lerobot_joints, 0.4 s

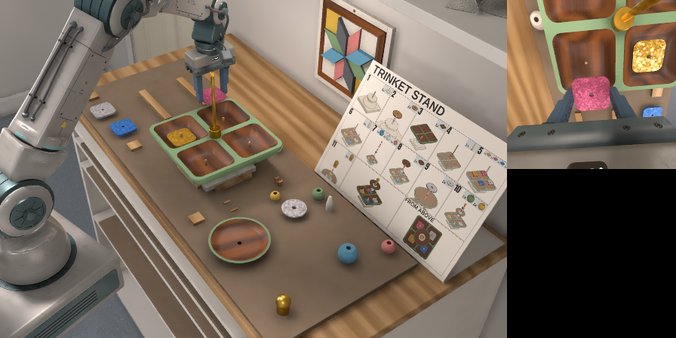R joints 7 38 19 85 -13 59 -59, 631 54 152, 0 0 -100, -96 29 0, 57. Torso joints 564. Base. Camera -283 -845 995, 58 49 -65, 64 -77 0
{"j1.pos": 7.1, "j2.pos": 37.6, "j3.pos": 18.8, "j4.pos": 85.3, "j5.pos": -13.0, "j6.pos": 59.2, "j7.pos": -58.7, "grip.pos": 52, "t1.pos": 563.9, "forward.pos": 0.0, "left.pos": 0.0, "turn_left.pos": 0.0}

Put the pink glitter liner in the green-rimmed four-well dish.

{"j1.pos": 10.9, "j2.pos": 38.5, "j3.pos": 18.0, "j4.pos": 89.1, "j5.pos": -13.5, "j6.pos": 54.6, "j7.pos": -62.1, "grip.pos": 43, "t1.pos": 563.9, "forward.pos": -0.2, "left.pos": 0.0, "turn_left.pos": 0.0}
